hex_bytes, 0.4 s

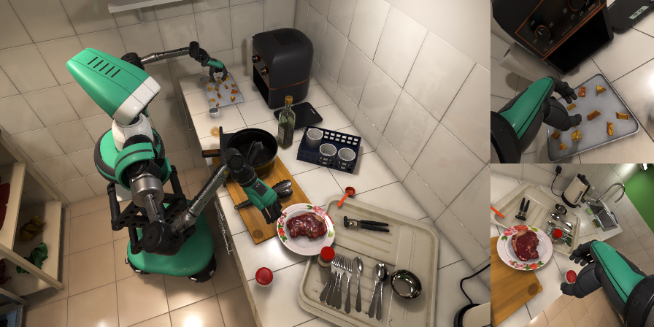R 35 860 514, -1 100 0, 82 0 -58, 54, tips 15 12 124, 21 81 126, 4 81 126, -12 82 122, -27 84 109. L -183 1007 1427, -1 100 -1, -93 -1 -36, 32, tips 15 -23 124, 23 -70 125, 6 -70 125, -10 -40 66, -22 -39 60. Base. Camera 1123, -3 77 63, 100 4 0

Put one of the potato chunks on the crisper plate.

8008008008008008006F78008008008008008008008008008008008008008008007C37FA9D67FC8067F1AC8800800800800800800800800800800800800800800800800800800
